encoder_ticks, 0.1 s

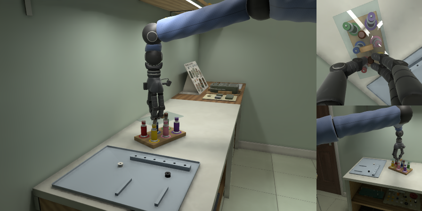R joints 109 58 -125 76 -74 13 -26, 810 -661 129, 1 -2 -100, -69 72 -2, 8, tips 0 -16 176, 15 14 177, -15 15 177. Torso joints 702. Base. Camera 408 299 450, 36 -90 -26, -93 -37 -1
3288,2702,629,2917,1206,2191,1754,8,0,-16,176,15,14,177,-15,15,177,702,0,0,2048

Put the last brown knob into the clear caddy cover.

3288,2702,629,2917,1205,2191,1754,0,0,-11,174,15,11,176,-15,13,176,702,0,0,2048
